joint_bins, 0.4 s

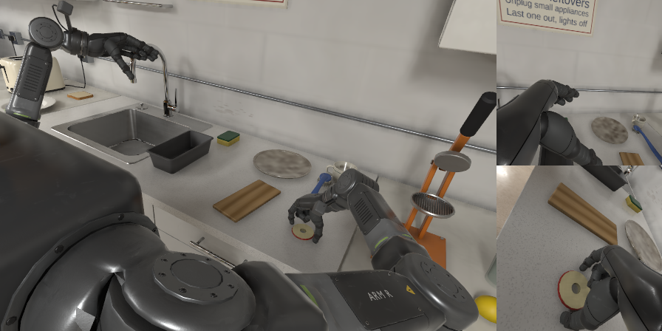R joints 63 34 -68 68 94 -60 -48, 559 -154 13, 1 0 -100, 34 94 0, 49, tips 15 2 124, 15 90 124, 7 43 75, -10 40 66, -21 39 59. L joints 41 47 15 101 78 -78 31, 501 365 383, 38 -71 -59, -91 -18 -37, 96, tips 15 12 123, 21 -106 124, 4 -106 125, -13 -107 122, -28 -104 102. Torso joints 379. Camera -62 -307 552, 76 42 -49, 52 -85 7

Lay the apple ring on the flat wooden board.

127 127 128 126 128 128 126 108 127 132 122 128 124 122 128 128 128 128 128 128 128 128 128 128 128 128 128 128 128 128 255 128 128 128 128 128 128 128 128 128 128 128 128 128 128 128 128
